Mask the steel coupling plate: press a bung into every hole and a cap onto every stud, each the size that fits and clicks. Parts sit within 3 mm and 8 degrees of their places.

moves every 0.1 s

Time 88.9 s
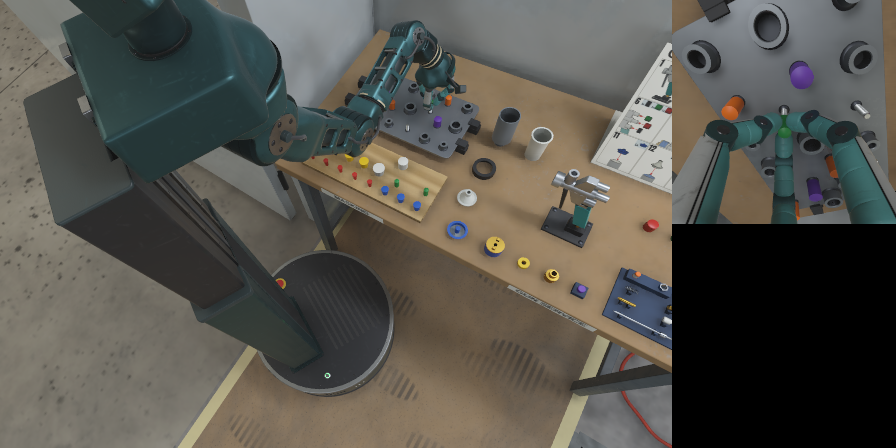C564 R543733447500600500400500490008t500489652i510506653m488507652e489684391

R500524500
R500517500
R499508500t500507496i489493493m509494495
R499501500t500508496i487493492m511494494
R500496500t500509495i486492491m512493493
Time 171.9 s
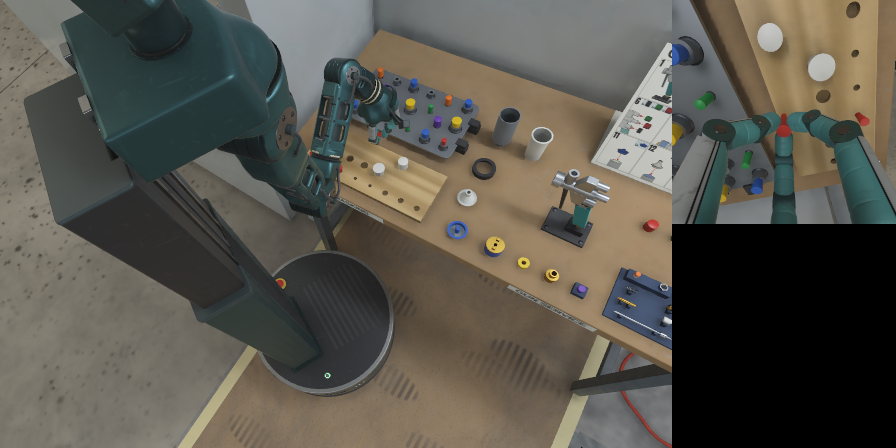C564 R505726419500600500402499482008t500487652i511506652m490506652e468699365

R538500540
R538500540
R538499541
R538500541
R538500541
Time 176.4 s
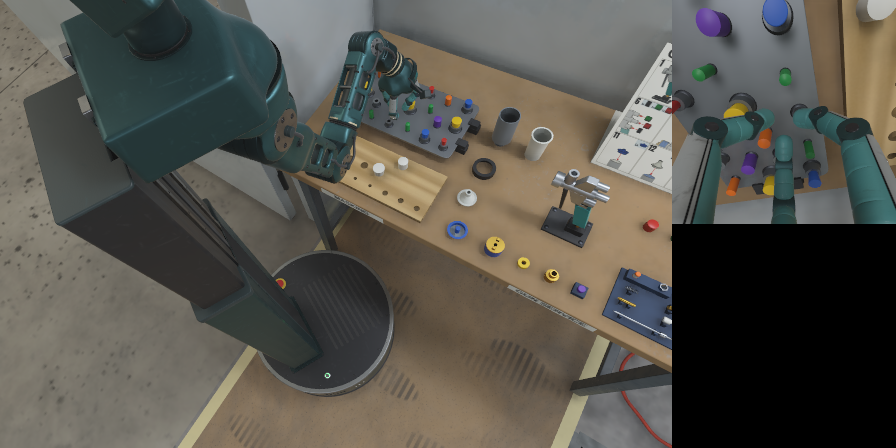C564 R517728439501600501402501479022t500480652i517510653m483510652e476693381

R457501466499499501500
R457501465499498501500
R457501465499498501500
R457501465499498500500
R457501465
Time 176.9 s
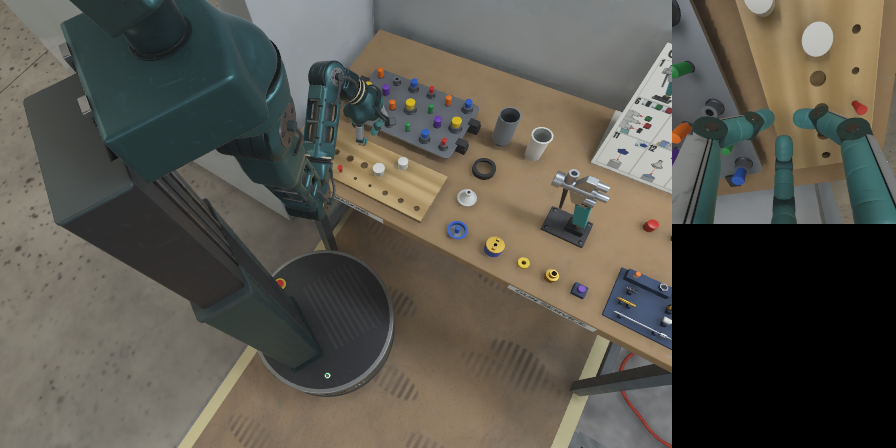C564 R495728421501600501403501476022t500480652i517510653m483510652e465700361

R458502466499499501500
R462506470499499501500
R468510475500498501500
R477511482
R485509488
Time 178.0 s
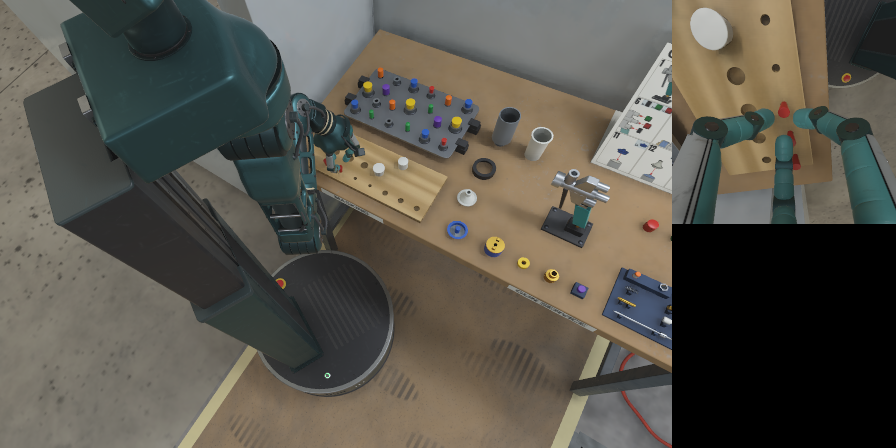C564 R478734406500600501404500473022t500480652i517510653m483510652e461701341

R501521500
R500516500
R500509500
hold
hold
R500501500t500503500i497499500m502499500
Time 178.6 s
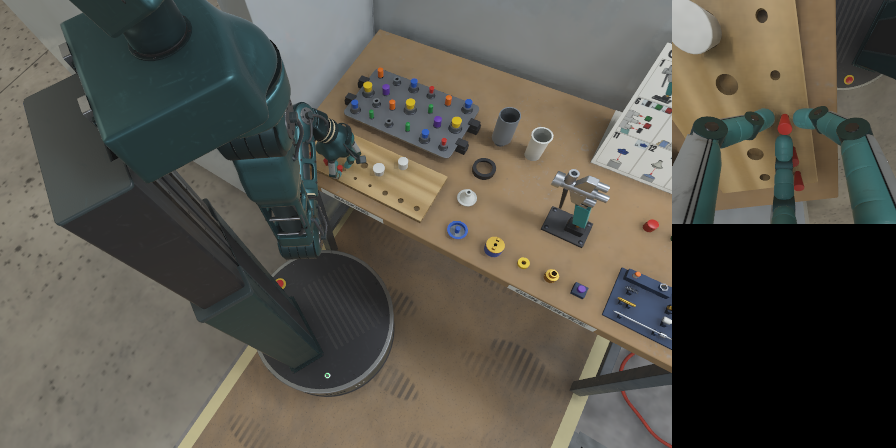C564 R478741406500600500404500473022t500480652i517510653m483510652e461701338

R500502500t500505500i496497500m504498500
Rt500505500i495497500
Rt500505500i495497500m504498500
Rt500505500i495497500m504498500
R500499500t500505500i495497500m504498500
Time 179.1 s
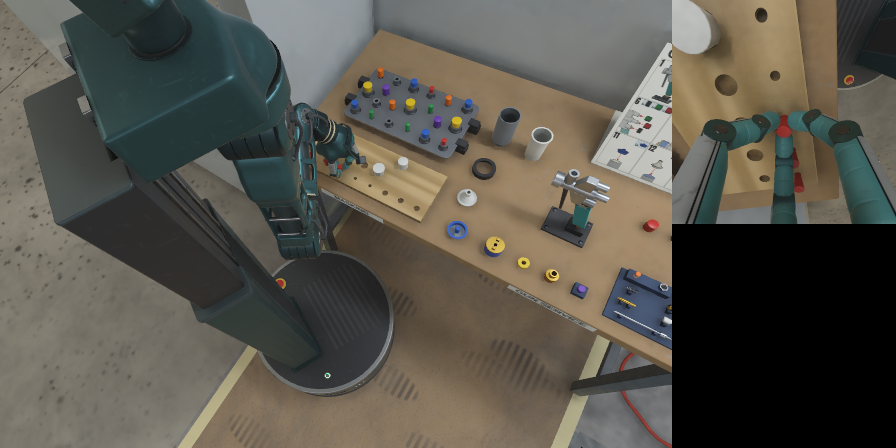C564 R478741406500600501404500473010t500487653i511507653m488507653e461701338

R500492500t500502499i496498498m502499499
R501483501t500505497i492496495m507496496
R504472504t500508495i488493492m511494493
R509467508
R521472519
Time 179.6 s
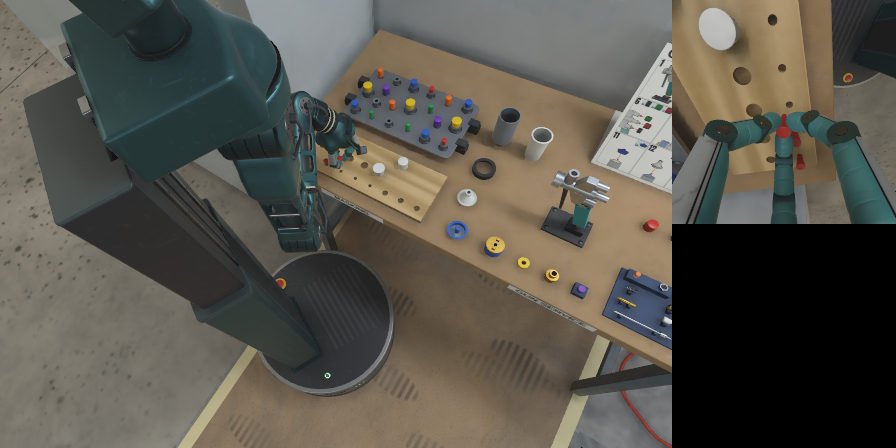C564 R480731408500600501404500473008t500488652i510506653m489506652e461702344

R532481530499500500500
R539490536
R540497537
R541500536
R540500536
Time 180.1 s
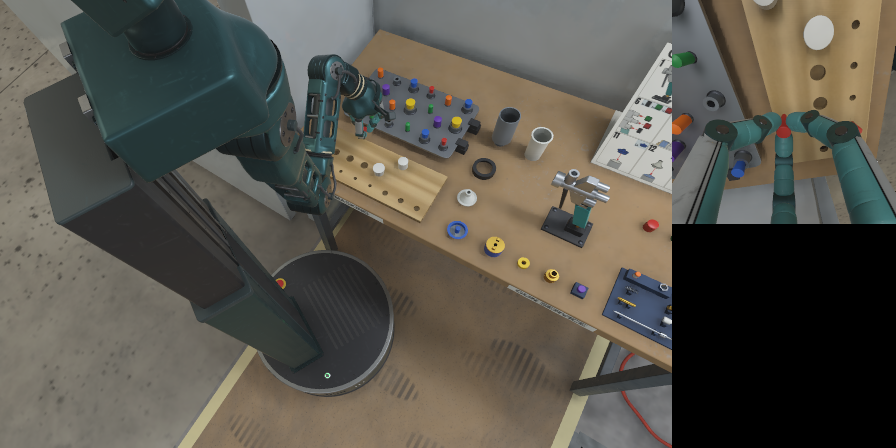C564 R498726426500600499404499473008t500488652i510506653m489506652e466699366

R536499533
R531500529
R522500521
R515500514
R507500507
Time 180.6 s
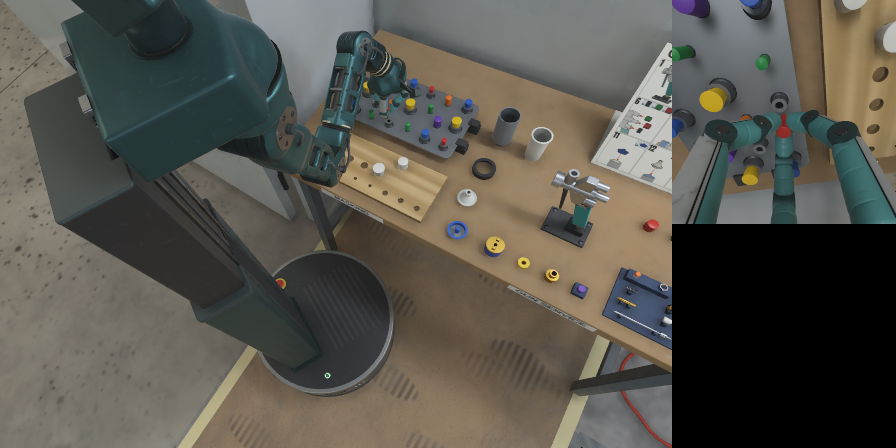C564 R512725439500600499404499473008t500488652i510506653m489506652e474694379

R502500502
hold
hold
R500512500t500510495i486492492m512493493
R500522499t500517490i478487484m521488486
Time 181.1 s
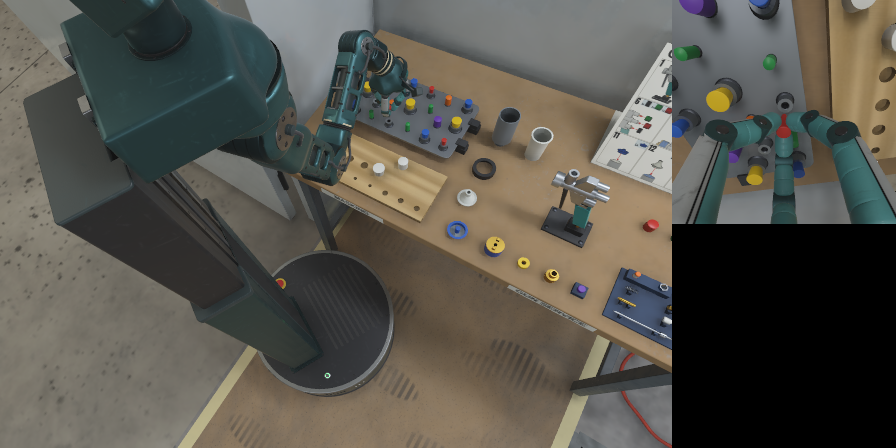C564 R513726440500600500404500474007t500488652i510506653m489506652e474694379

R499522498t500522487i473484478m526485480
R500516499
R500516500t500521487m526485480
R499519500
R499516499
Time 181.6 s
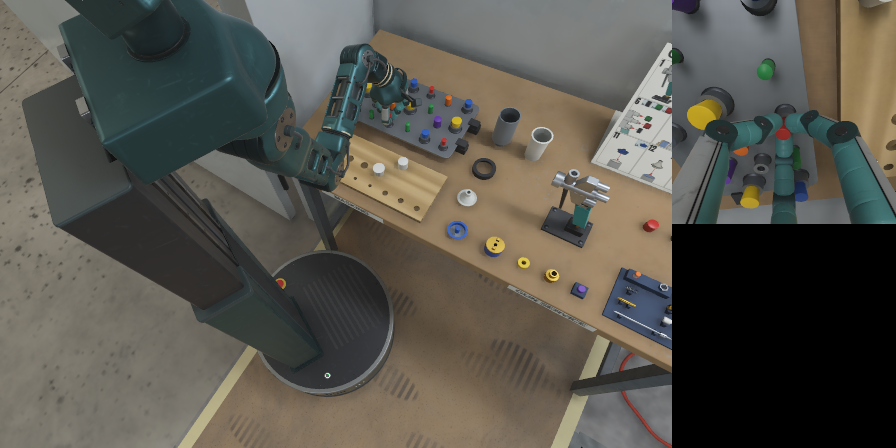C564 R513735440501600501404501474005t500489651i509505651m490506651e473695377

hold
R500504500
R500498500
R500497500
hold
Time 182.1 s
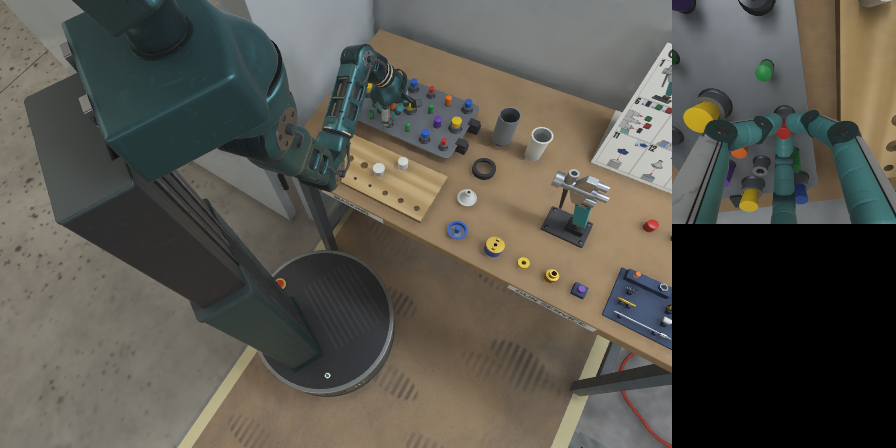C564 R513735440500600500404500473006t500489651i509505651m490506651e473696377

hold
R499499500t500511494i485492491m514492491
R500501500t500501500i499500500m501500500
Rt500499500i501500500m499500500
Rt500499500i501501500m499501500
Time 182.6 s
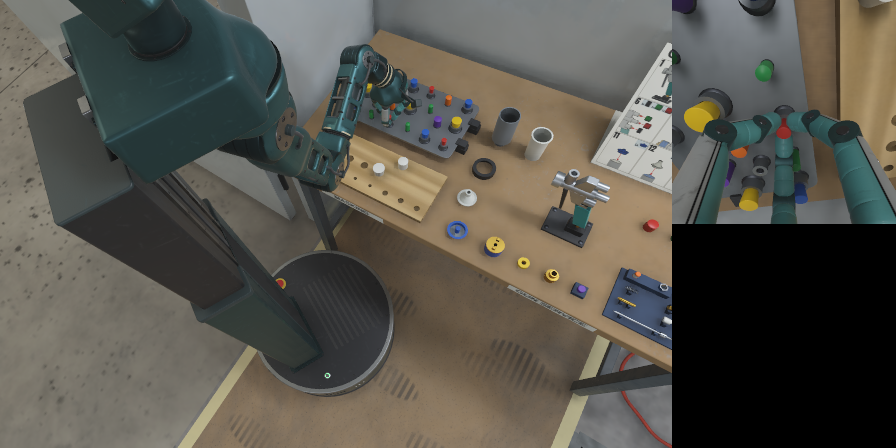C564 R513735440500600500404500473008t500488652i510506652m488507652e473696377

Rt500498499i501501499m499501499
R500500500t500498499i502501499m498501499
R500493500t500495500i505503500m495503500
R498484499t500495501m496502501
R487482493500496500500i504502501
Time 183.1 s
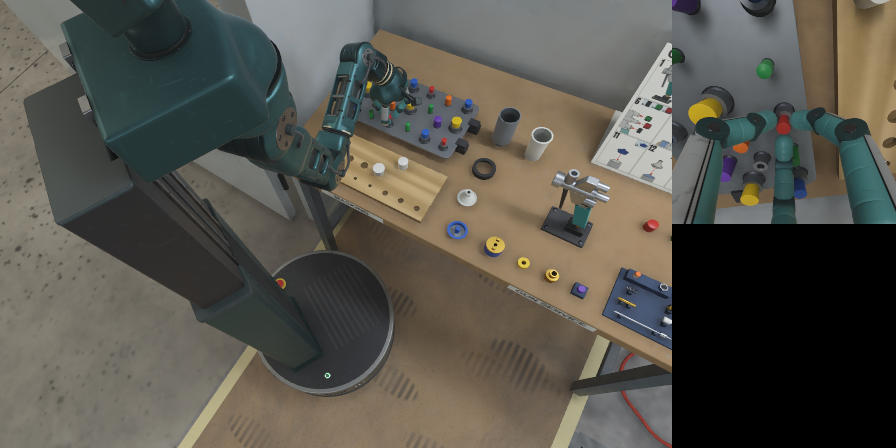C564 R513732440500600500404500473019t500482652i515509652m484509651e473695377

R475484486500492500500
R463491479500490500500
R456496475500489500500t500499500
R453499473499488500500
R453500473499488501500
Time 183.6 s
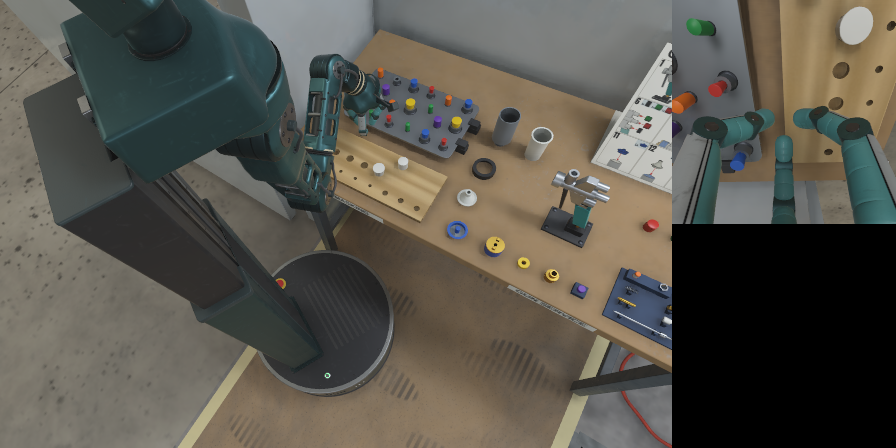C564 R497728430501600501409501459022t500480652i517510652m483510652e465700364

R453501473500489501500
R454502473500490501500
R459506476499491501500
R465510480499491501500
R474511486500491501500
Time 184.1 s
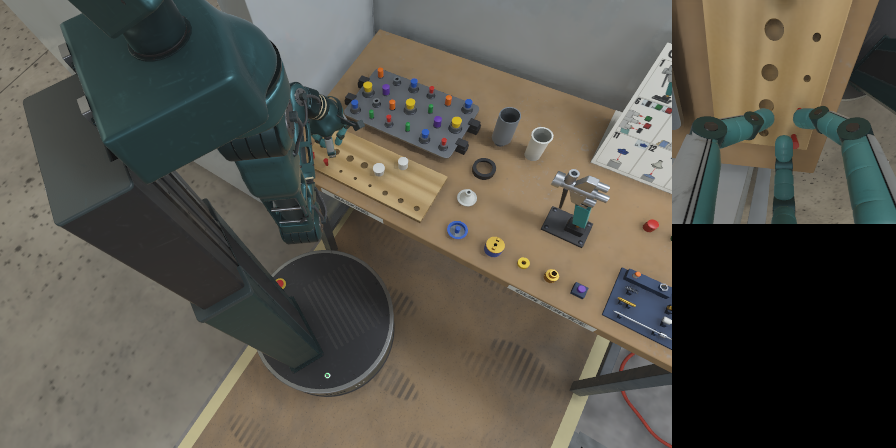C564 R472730415501600500419501441022t500480652i517510652m483510652e461702346

R484509491500493501500
R493505496500496501500
R498502499
hold
hold
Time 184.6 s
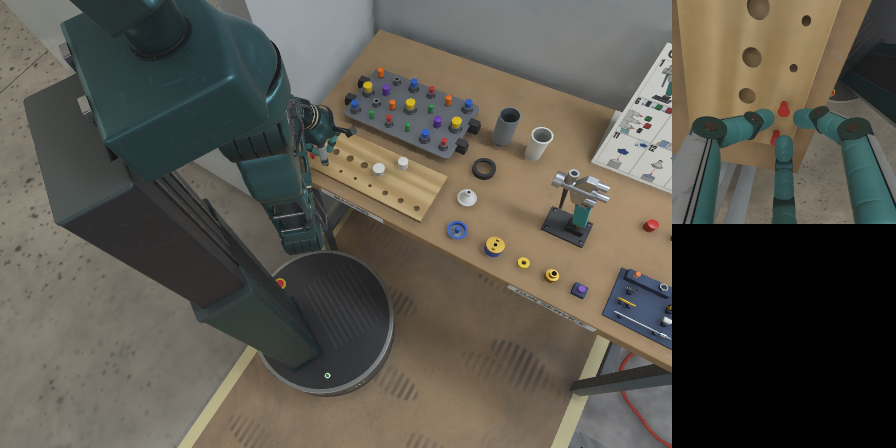C564 R468732413500600500424500435022t500480652i517510652m483510652e461702341

R500510500
R500519501
R500521500
R500516500
R500509500
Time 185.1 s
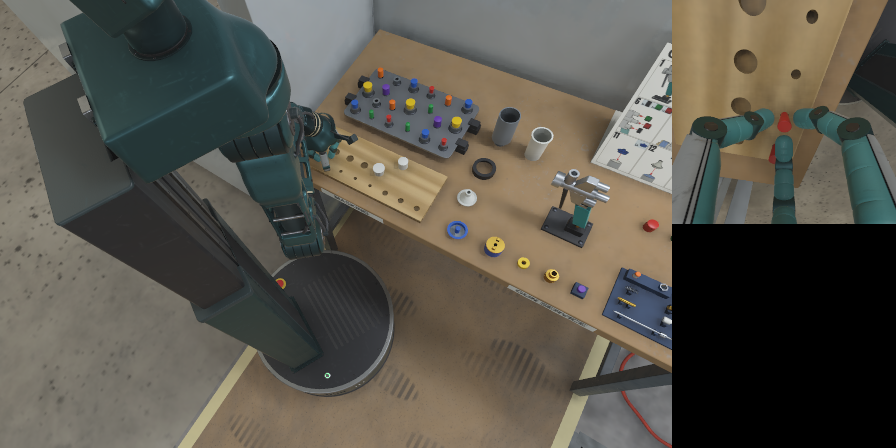C564 R468740413500600500424500435022t500480652i517510652m483510652e462701339

hold
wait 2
R500501500t500504500i496498500m503498500
R500503500
Rt500504500i496498500m503498500
Rt500504500i496498500m503498500
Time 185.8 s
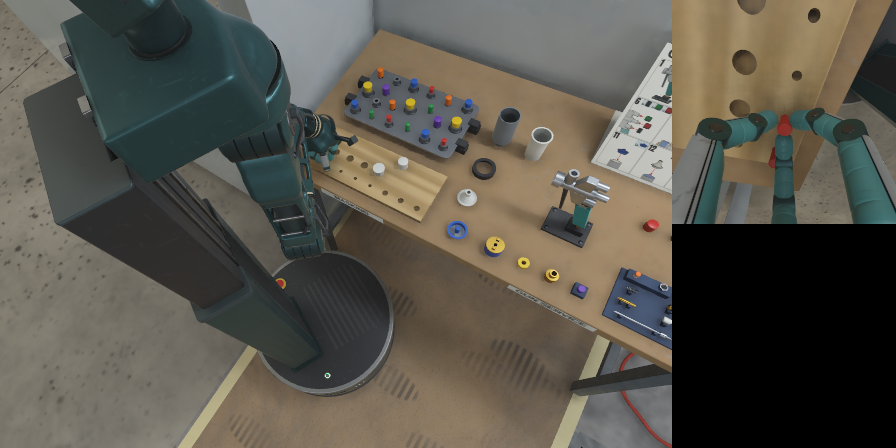C564 R468741413500600500424500435015t500484652i513508652m486508652e462701338

Rt500504500i496498500m503498500
R500498500t500504500i496497500m503498500
R500492500t500499500i500500499m504498500
R501483501t500501499i497498498m501499499
R504472504500501500500t500505497i493496496m505497497
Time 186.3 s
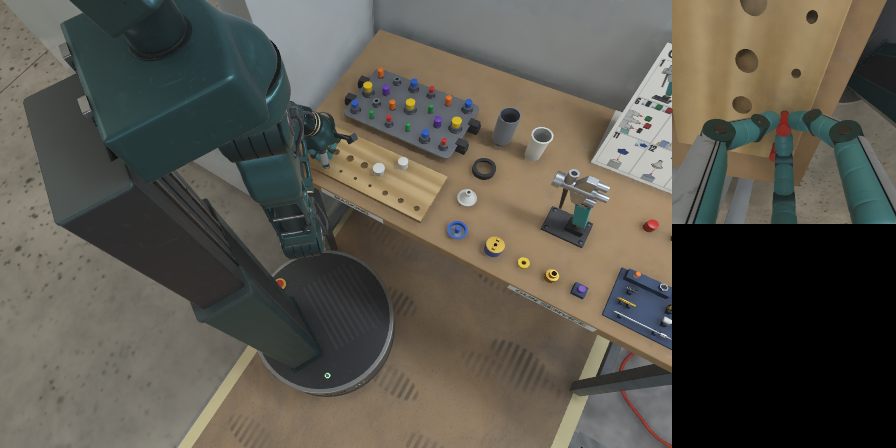C564 R468738413500600500424500435010t500486653i512507653m489506653e462701339

R509466510t500508497i491495496m506496496
R519472522499502500500m507496496
R528482533499503500500t500506498m506496497
R535491540500504500500
R536497542500504499500t500506497i491495495
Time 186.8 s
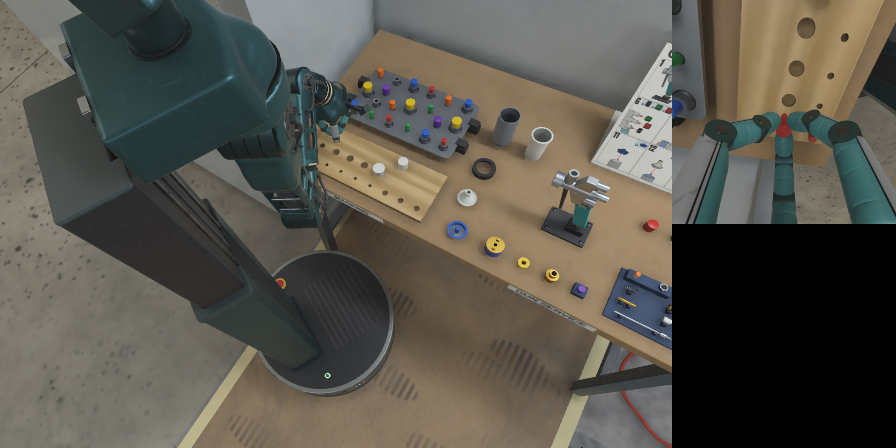C564 R479726426499600500421500439008t500487652i511506653m489506652e461701358

R536499542500504499500t500507497i490494495m508495496
R536499542t500508496i489493494m509495495
R536500542501502499500
R536500542501503499500
R536500542
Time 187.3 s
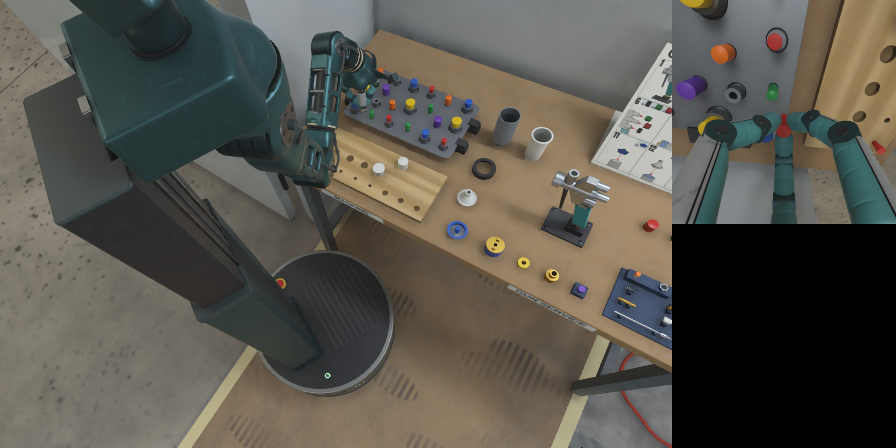C564 R497726449500600499418500443008t500488652i510506652m490506652e469695380

R536500542501502500500t500508496
R536500542501502500500
R535500541501503499500
R532500538501503499500
R527500533501502499500
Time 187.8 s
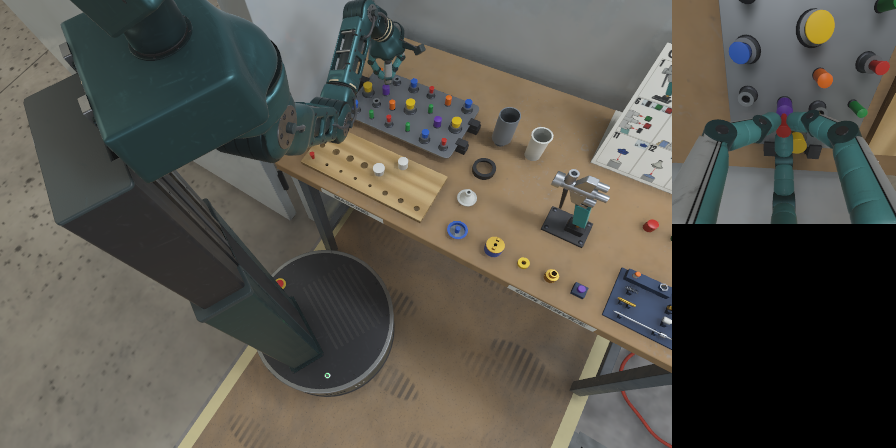C564 R514725468500600499415499447008t500488652i510506652m490506652e479680401

R520500524501502499500
R513500516501502499500
R506500508
R501500503t500507497i491494495m507495496
Rt500506497i493495496m505496497
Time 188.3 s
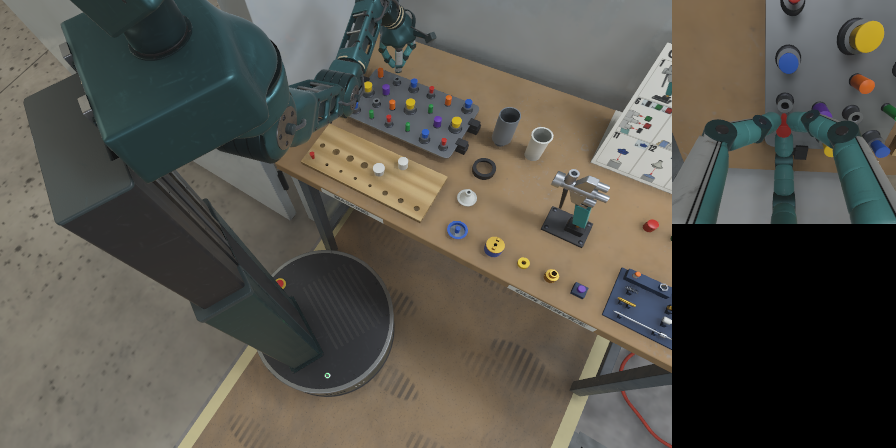C564 R521725478500600500414500449008t500488652i510506653m490506652e483672408

Ri493495496
R500502500t500507496i491493494m508495495
R500512500t500513493i484490490m514491491
R499521499t500516491i480487486m518489488
R499521499i480487486
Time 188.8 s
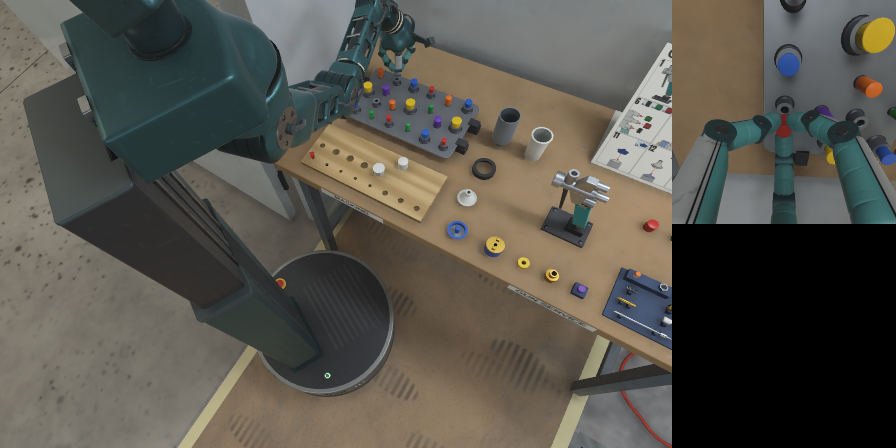C564 R521730478500600500414500449007t500488652i510506652m490506651e483673407

R500516499i480487486
R501516500i480487486
R500520499t500516491i479487485m518489487
R500517499t500519489i477485483m521488485
R499513498t500521488i474485481m524486483
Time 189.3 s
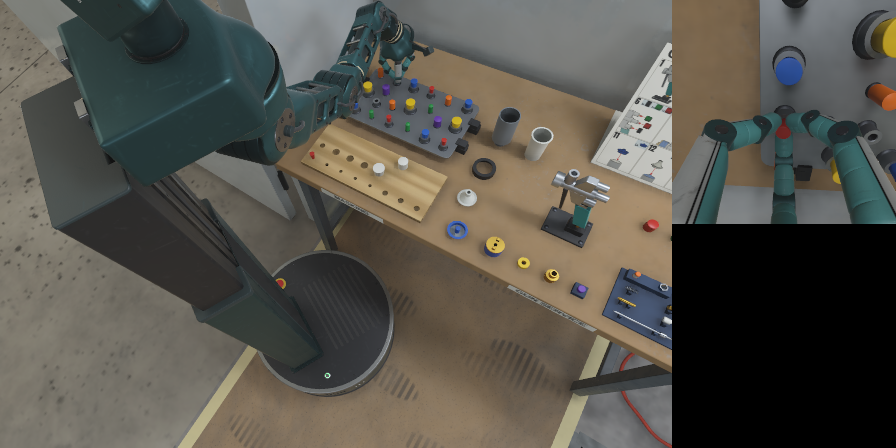C564 R521736478501600501414501449006t500488651i509505651m491505650e483672408

R500503499t500522487i473484480m525486481
R500496499
R500495499
Rt500519489i475486482m522487485
Rt500520488i473485480m524486483
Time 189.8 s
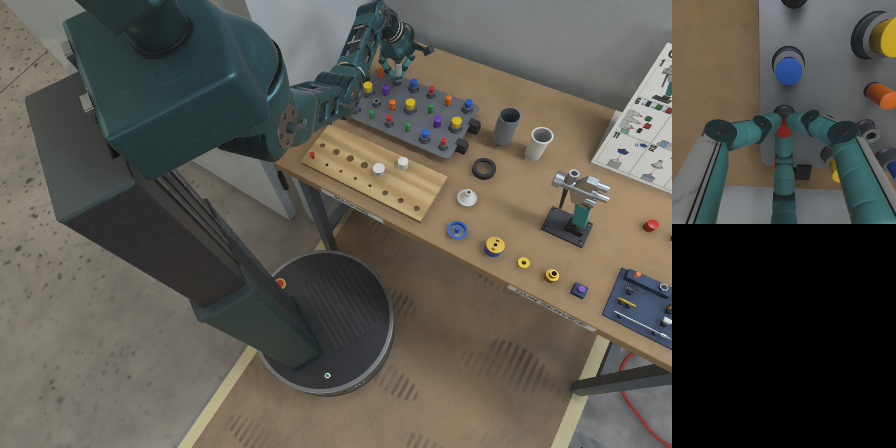C564 R521735478500600500414500449006t500488652i510506652m491505651e483673407

Rt500522487i472484478m525486481
R500496500
hold
R500497500
R500501500
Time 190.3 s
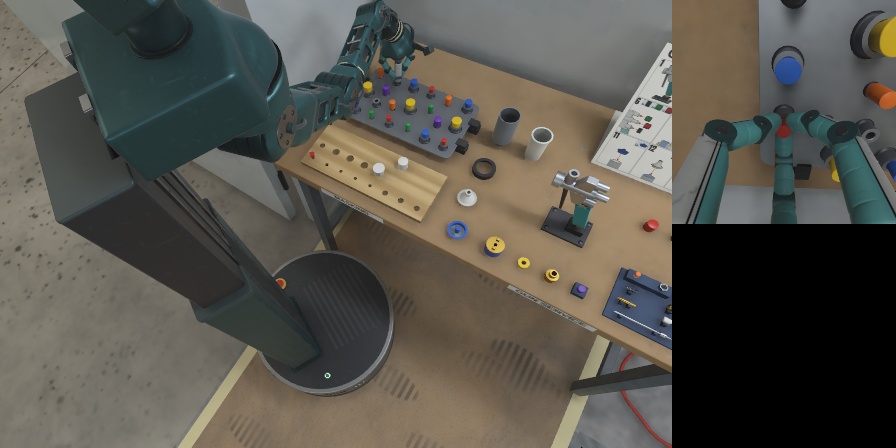C564 R521735478500600500414500449006t500488652i510506652m491505651e483673407

R500506500
R500506499
R500506499
hold
hold
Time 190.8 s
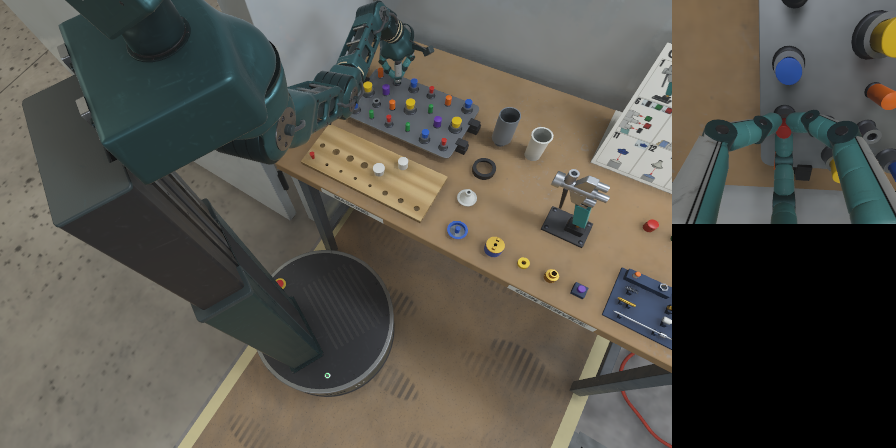C564 R521735478501600500414501449005t500489652i510506652m491505651e483673407

hold
R500507499
hold
hold
R500508500
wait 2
R500510499t500516491i478487485m519489487
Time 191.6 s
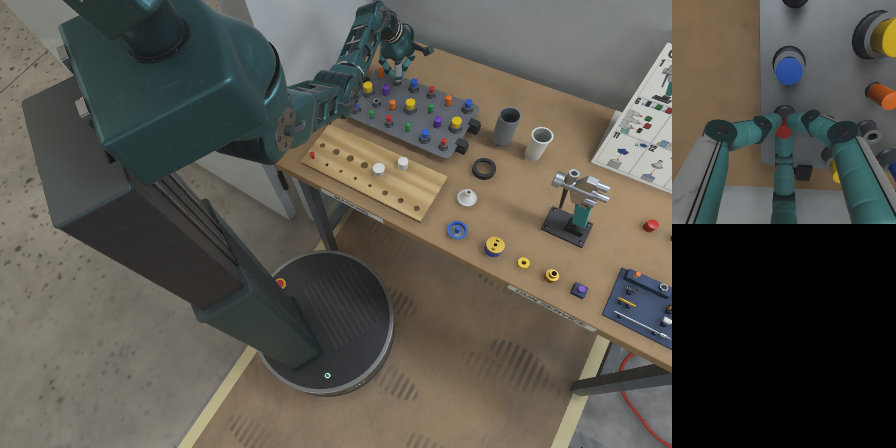C564 R521735478501600500414501449005t500489652i510506652m491505651e483672408

R500511499t500506498i492495496m507496497
Rt500499500i500500501m499500500
Rt500499500i501501500
Rt500499499i502501500m499501499
R500509499t500498500i503501501m499501500
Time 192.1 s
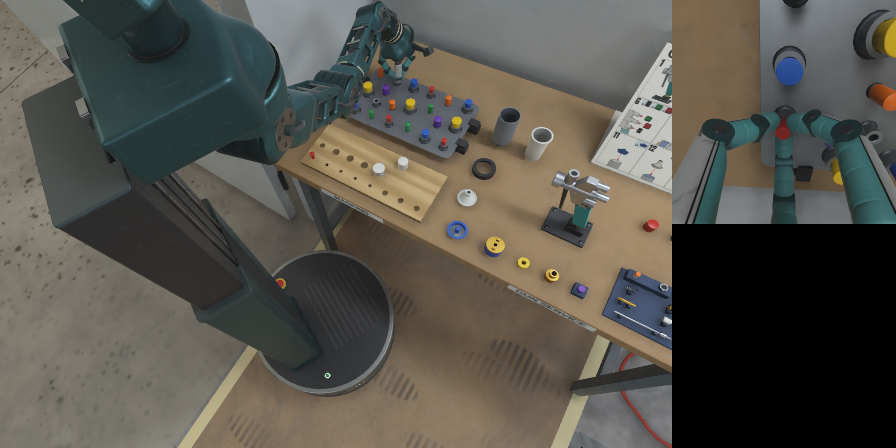C564 R521736478501600500414501449009t500486652i510506650m489507651e483672408

R500502499t500495500i506504502m496502500
R499493498t500495500i508505503m495503501
R492483492i508504502
R482477484i503502501
R469483473i500500501m499501501
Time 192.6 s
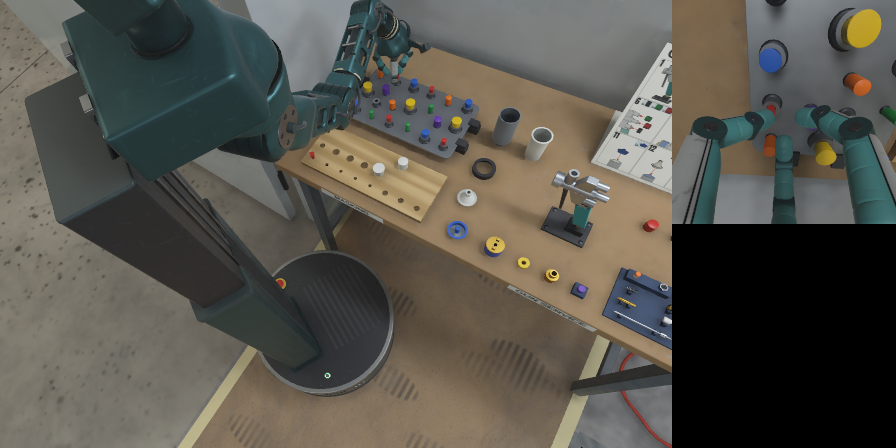C564 R517729474501600501414501449023t500481652i518511653m484509652e481677404

R461492466500498501500i499499500
R458499463
R459502463499498500500
R459502463t500499501
R458502463499499501500
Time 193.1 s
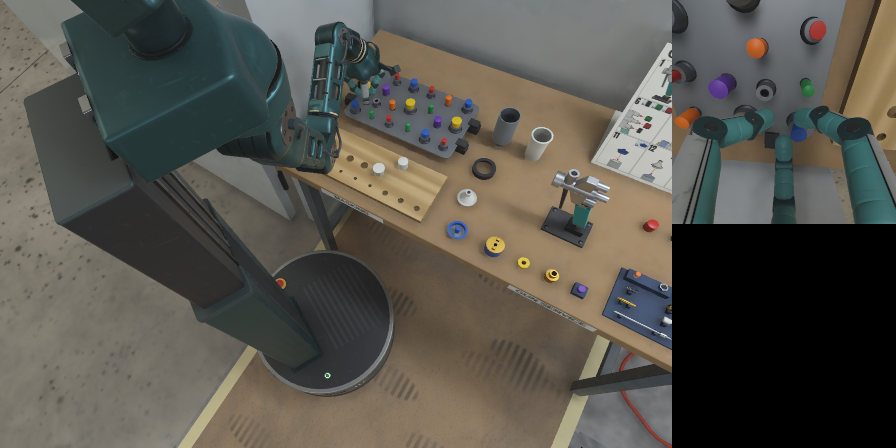C564 R496728454501600501415502447023t500480652i517510653m483510652e469692385

R458501463499498501500
R458501463
R458502463499498501500
R458502463498498501500
R459502463
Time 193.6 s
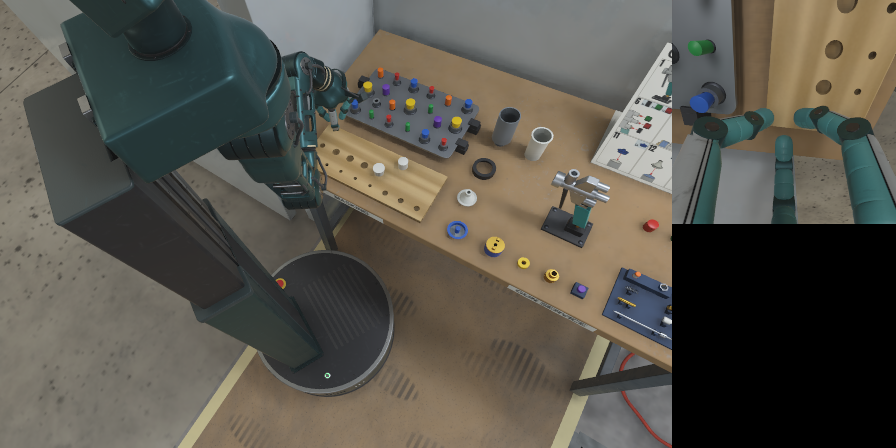C564 R475728435500600501417501444023t500480653i517510653m483510652e461699367

R459502464499499500500
R463506467
R469510473499498501500
R478511480
R486510488
